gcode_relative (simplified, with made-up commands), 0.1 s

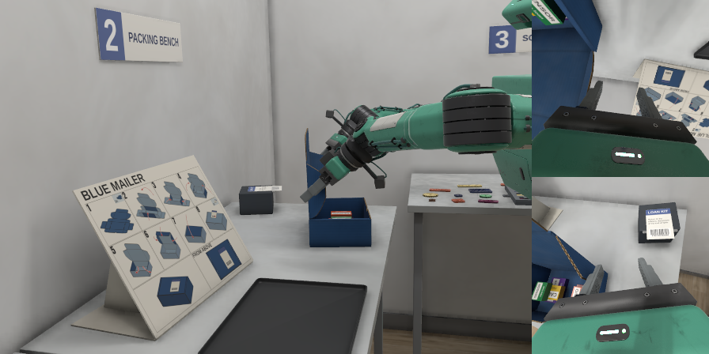R 631 -284 163, 72 17 -67, 22 -98 -1, 65. L 651 108 164, 70 -25 -67, 33 95 -2, 64. Base. Camera 641 1388 449, 9 -98 -19, -100 -9 -4

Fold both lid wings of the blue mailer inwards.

T1 G91 G1 X0.4 Y12.6 Z-0.9 A0.1 B0.1 C5.8 S65.4
T2 G91 G1 X-0.3 Y-12.5 Z-0.5 A-0.2 B0.0 C-5.9 S64.6
